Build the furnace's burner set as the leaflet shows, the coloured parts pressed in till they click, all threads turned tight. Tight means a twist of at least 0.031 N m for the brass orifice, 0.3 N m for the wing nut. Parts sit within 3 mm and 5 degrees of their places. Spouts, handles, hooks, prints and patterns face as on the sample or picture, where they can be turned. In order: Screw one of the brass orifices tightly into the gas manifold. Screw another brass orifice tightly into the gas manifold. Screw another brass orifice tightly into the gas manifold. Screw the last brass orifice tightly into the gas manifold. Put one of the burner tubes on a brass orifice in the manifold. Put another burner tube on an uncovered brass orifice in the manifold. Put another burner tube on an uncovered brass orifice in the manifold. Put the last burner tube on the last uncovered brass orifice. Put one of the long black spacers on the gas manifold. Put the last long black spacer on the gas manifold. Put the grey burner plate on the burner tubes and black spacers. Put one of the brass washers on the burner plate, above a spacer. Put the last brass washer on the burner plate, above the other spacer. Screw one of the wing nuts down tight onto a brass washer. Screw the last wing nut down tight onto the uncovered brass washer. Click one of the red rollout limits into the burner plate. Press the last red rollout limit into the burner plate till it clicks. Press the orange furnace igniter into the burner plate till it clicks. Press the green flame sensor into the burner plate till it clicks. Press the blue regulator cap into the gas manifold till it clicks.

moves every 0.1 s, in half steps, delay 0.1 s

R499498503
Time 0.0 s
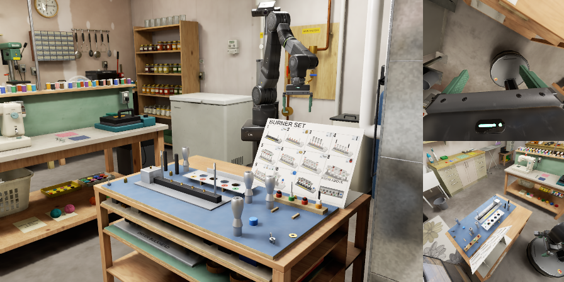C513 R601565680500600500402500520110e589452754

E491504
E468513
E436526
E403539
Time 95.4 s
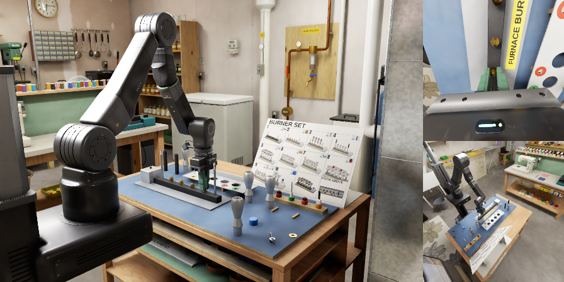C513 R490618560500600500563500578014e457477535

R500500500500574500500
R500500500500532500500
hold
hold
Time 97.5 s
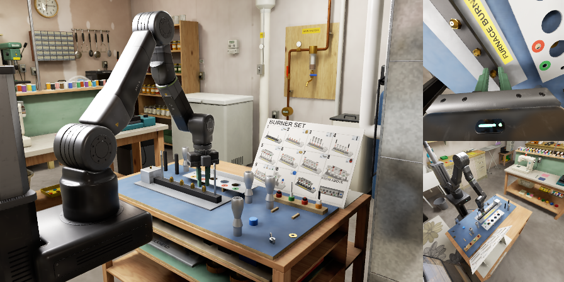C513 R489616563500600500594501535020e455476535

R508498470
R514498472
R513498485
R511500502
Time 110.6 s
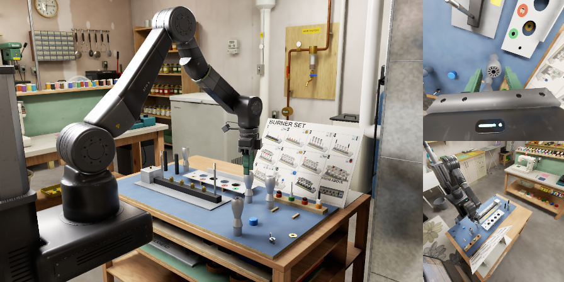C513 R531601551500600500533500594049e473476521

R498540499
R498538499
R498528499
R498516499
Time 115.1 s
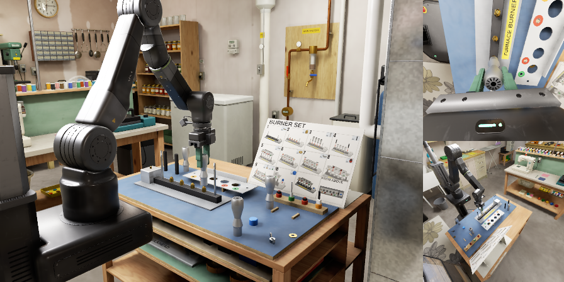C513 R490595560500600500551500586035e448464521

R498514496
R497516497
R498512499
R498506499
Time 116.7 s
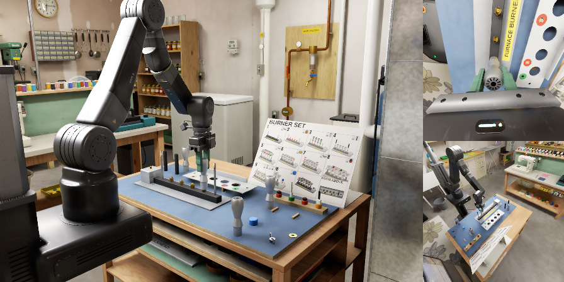C513 R490599560500600499551500586035e449466524

R498508496
R498510499
R498508499
R498504499
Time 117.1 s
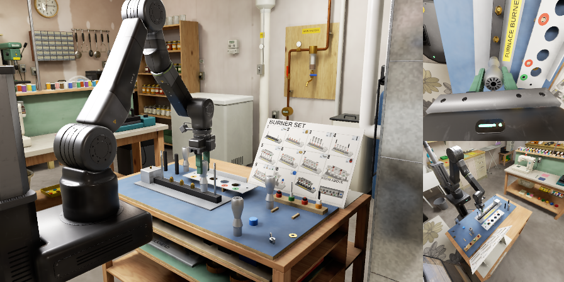C513 R490602560500600500551500586035e450467525

hold
hold
R500500497500500500513
hold
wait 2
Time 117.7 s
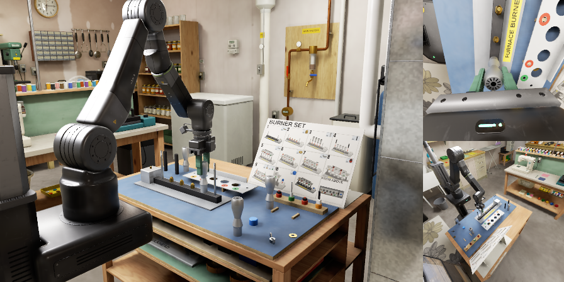C513 R490602560500600500551500586039e451467525

hold
hold
R498488499
R500468500
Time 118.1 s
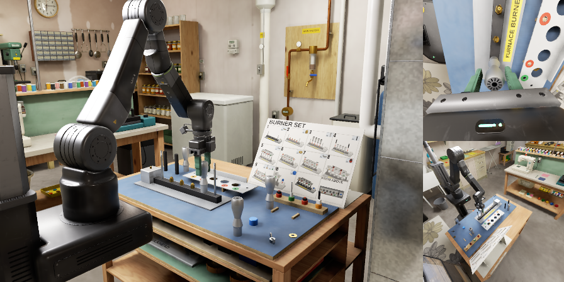C513 R490602560500600500551500586048e450467525

R503452497
R507442495
R525442490
R548448481
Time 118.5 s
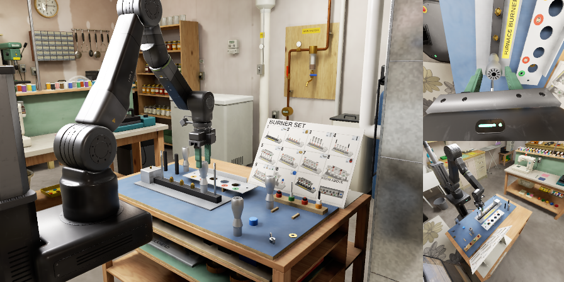C513 R490593559500600500551500586048e448463520

R570462473500502500500
R587476467
R595488463
R599496461
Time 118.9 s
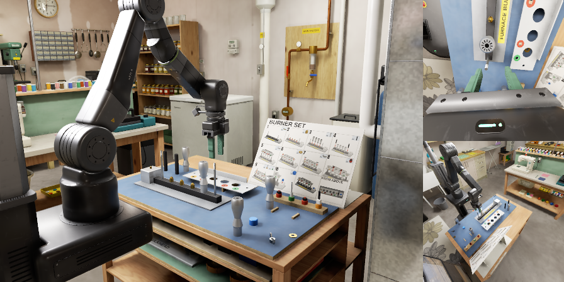C513 R508584553500600500552500585048e455462513

R598504460
R596510462
R595514463
R595520463
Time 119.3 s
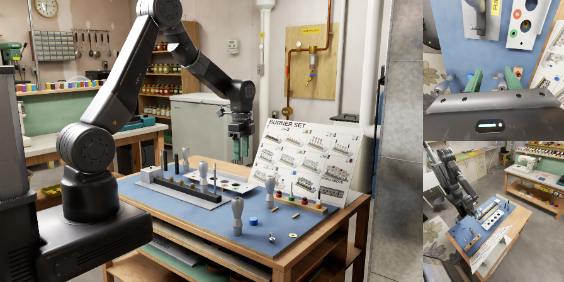C513 R529586545500600500552500585048e469468512

R584526467
R568528474
R544528483
R519528490
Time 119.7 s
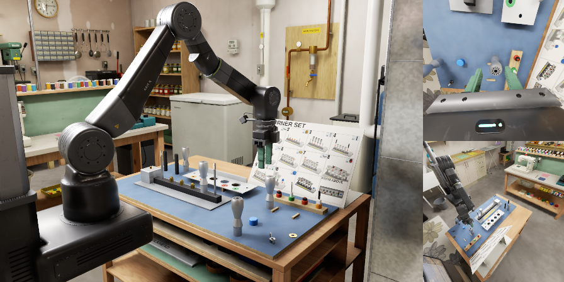C513 R545591539500600500552500585048e478475512

R504520498
R497508500500502500500
hold
hold
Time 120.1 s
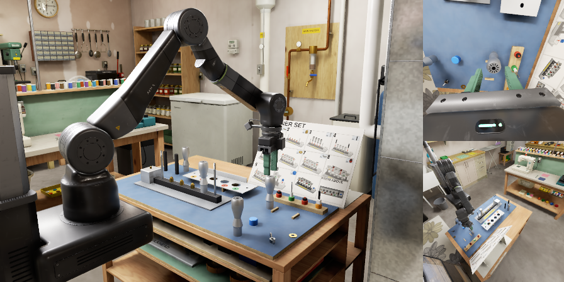C513 R548595538500600500553500585048e481478513

hold
hold
hold
R497498500
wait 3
R497510500501498498500
R497524500
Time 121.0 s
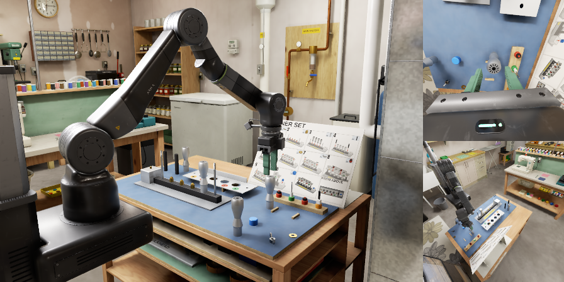C513 R548596538500600500553500585048e482478513

R497534500
R500536500
R498536499
R498534499
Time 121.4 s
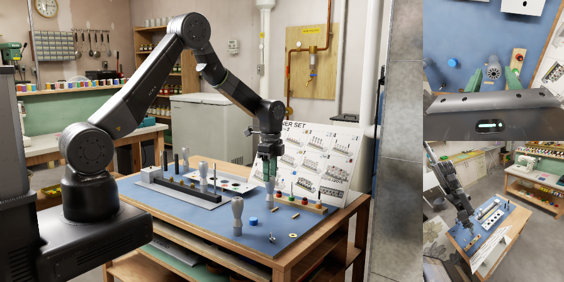C513 R548602538500600500552500585048e484481515

R498530499
R498524499
R497512500
R497504500
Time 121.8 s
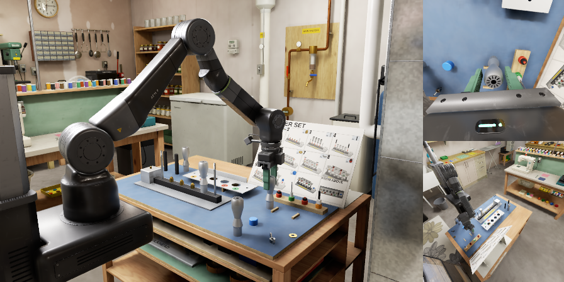C513 R548610538500600500552500585048e487485516

hold
hold
R498498499500500500483
hold
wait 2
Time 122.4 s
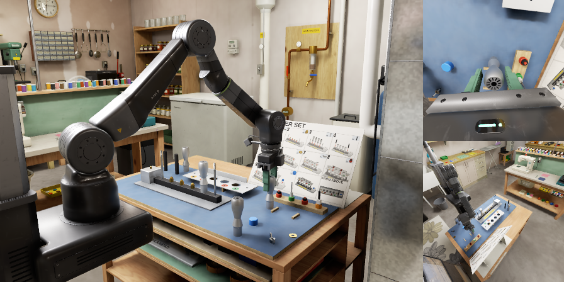C513 R548610538500600500552500585048e487485516

hold
hold
R497496500
R493484502500500500495
R488466505
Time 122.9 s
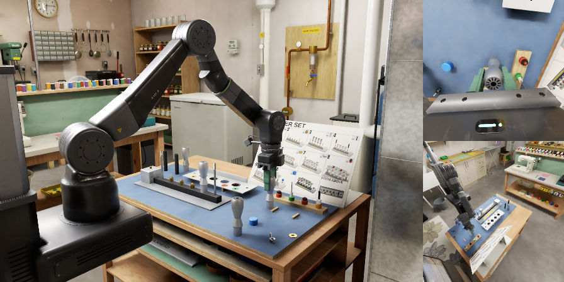C513 R548610538500600500552500585035e487485516

R470450514500502500500
R451438521500506500500
R437430527500506500500
R430430529500506500500
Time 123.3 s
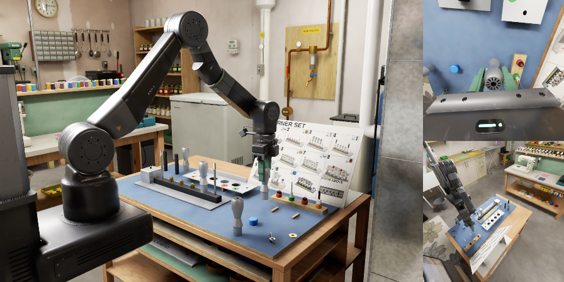C513 R540598542500600500554500584035e476475515

R427432532500508500500
R426434534500508500500
R423436534499508502500
R420440534499508502500
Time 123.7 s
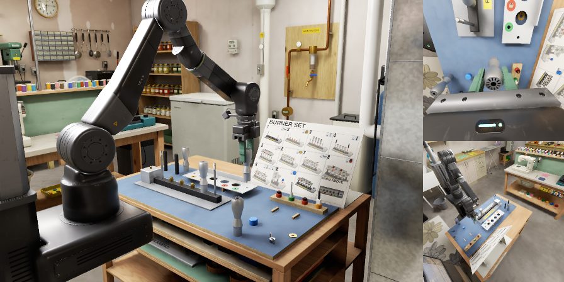C513 R525584549501600500559500581035e461464513

R419444536500508500500
R419448536502508501500
R415454535502510501500
R412462538500510500500
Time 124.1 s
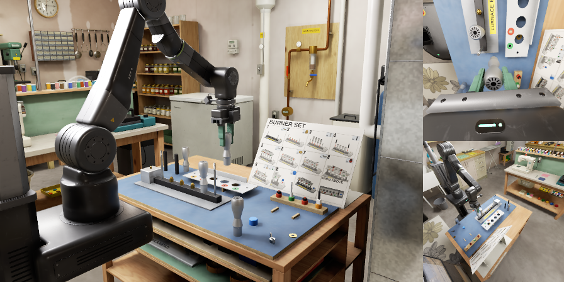C513 R509573556500600500563500577035e451459510

R411474539500508500500
R414490539502508501500
R423512534500508503500
R437534527499506502500
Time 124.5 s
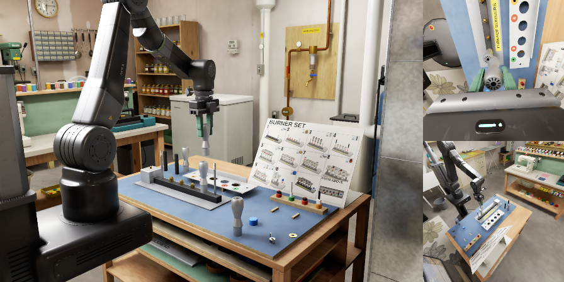C513 R490568565501600500569500573035e439455509

R455558519500506500500
R468578512
R482584506
R492580501
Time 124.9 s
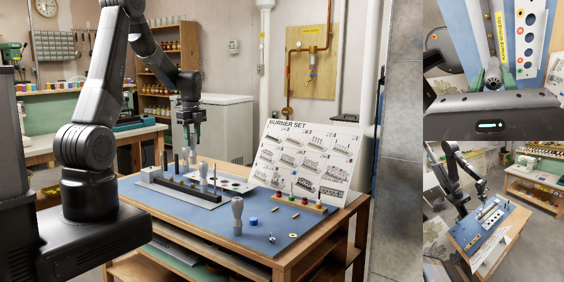C513 R479583570500600500572500570035e439460519

R497562497
R498540499
R498518499
hold
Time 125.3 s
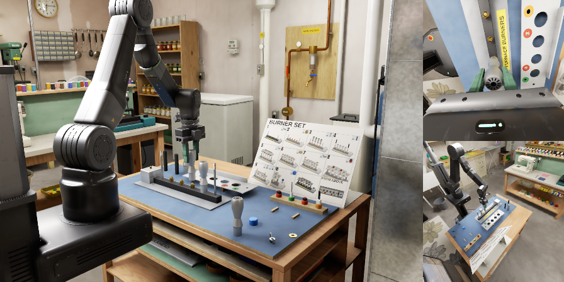C513 R478595570500600500572500570035e441464526

R500498497
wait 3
R501498498
R503498497
hold
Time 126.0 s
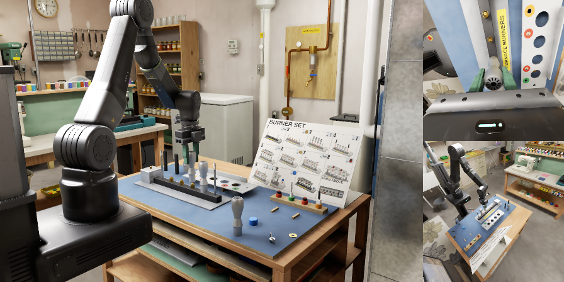C513 R478595570500600500572500570035e441464526

hold
hold
R497506497
R498516496
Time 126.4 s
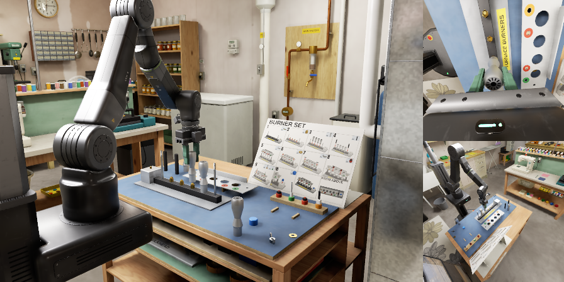C513 R478596570500600500572500570035e442464526

R500516497
R500510497
R498506499
R497504500
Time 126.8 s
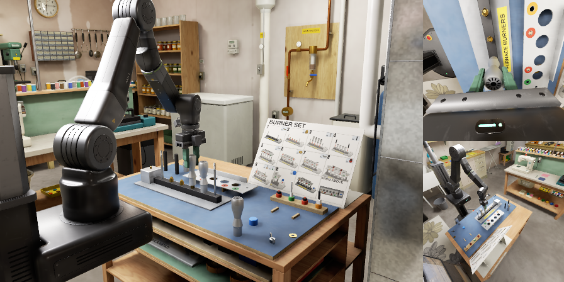C513 R478599570500600500572500570035e442466528

R497502497
R497500495
R500498494
R502498494
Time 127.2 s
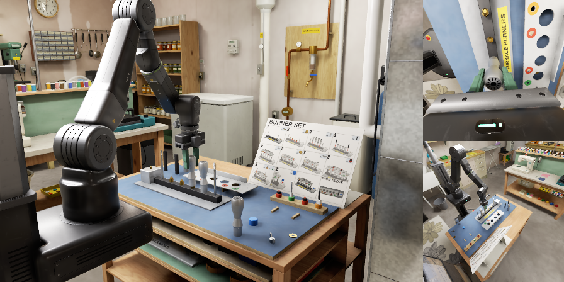C513 R478599570501600500572499570035e442466528

R504498498
hold
R502498501
R500498503
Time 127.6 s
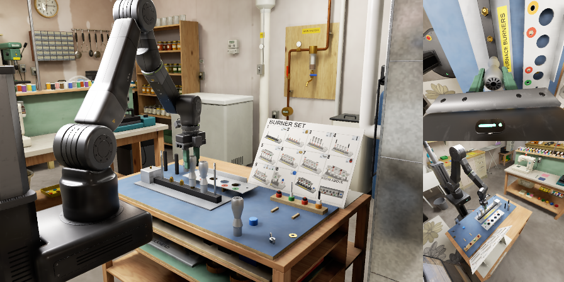C513 R479599570500600500572500570035e443466528

R497498500
R497500497
R498506496
R498510496
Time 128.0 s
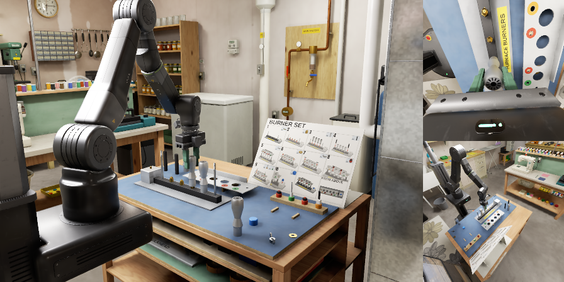C513 R478600570500600500572500570035e443467529

R498510499
R498508499
hold
hold
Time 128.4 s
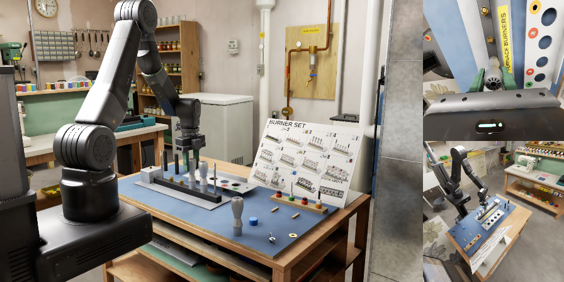C513 R478602570500600500572500570035e443468530

hold
R501500498500500500513
hold
hold
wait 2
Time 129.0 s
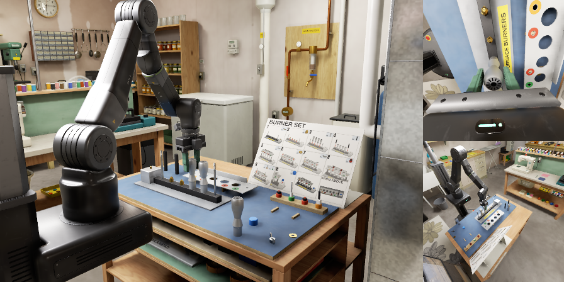C513 R479602570500600500572500570048e444468530

hold
R497488497
R498470499
R500454500
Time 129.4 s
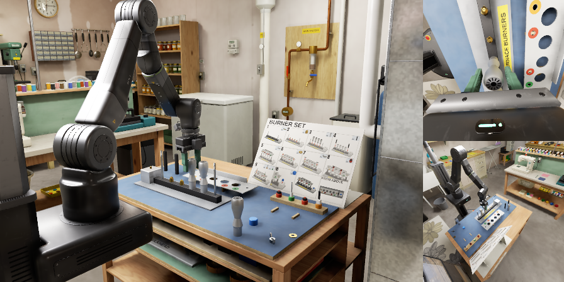C513 R478602570500600500572500570048e443467529

R499444502
R497442513
R494448534
R490460560
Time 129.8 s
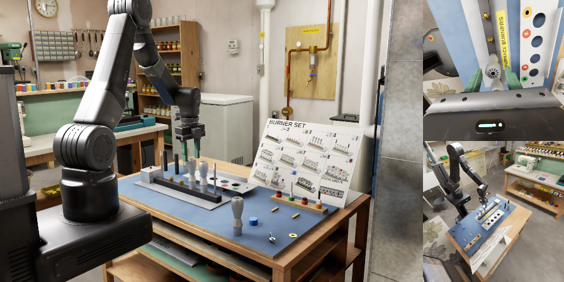C513 R478590571500600500572500570048e440462523

R486472580500502500500
R486480593
R485488598
R483496599
